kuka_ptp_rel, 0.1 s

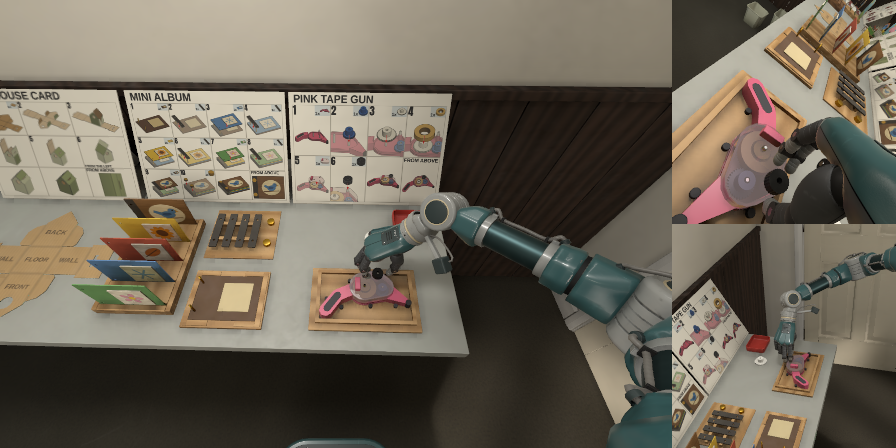R joints 51 47 -72 91 95 -57 -59, 482 -101 53, -1 -1 -100, 1 100 -1, 34, tips 15 22 124, 24 71 126, 6 71 125, -10 41 66, -22 39 59. Torso joints 750. Base. Head 0 52. Camera 129 -4 684, 61 0 -79, 0 -100 0

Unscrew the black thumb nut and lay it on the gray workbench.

PTP_REL {A1 -2.61, A2 1.38, A3 1.71, A4 3.66, A5 -8.86, A6 3.05, A7 13.95}
SET_torso({t1 -0.8})
